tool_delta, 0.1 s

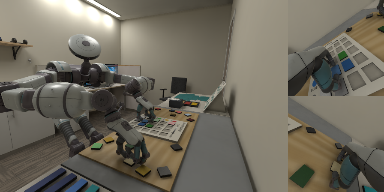R -41 351 482, -1 100 0, 84 1 -55, 26, tips 25 26 133, 25 91 135, 8 54 92. L 20 343 877, 0 100 0, -90 0 43, 19, tips 25 -30 133, 25 -85 135, 9 -55 80. Base. Camera 368, 1 19 98, 100 -3 0

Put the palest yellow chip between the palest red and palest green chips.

R500500504500500500501t500500500i500500501m500500500 L500500504500500500485t500496498i501507498m500500500 B500500500
